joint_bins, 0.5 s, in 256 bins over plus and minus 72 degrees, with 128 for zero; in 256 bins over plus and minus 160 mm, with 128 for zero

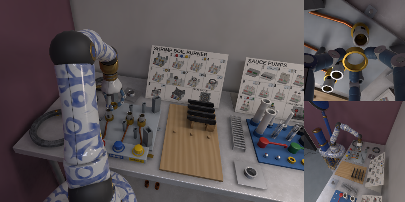R joints -28 23 -18 101 7 57 6, 501 104 108, 0 -1 -100, 100 2 0, 34, tips 0 -24 146, 23 13 146, -21 12 146. Torso joints 447. Base. Camera -159 -168 701, 77 11 -62, 18 -98 6

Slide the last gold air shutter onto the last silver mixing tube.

125 132 130 127 128 126 131 34 128 125 129 132 131 130 123 131 130 128 128 128 128
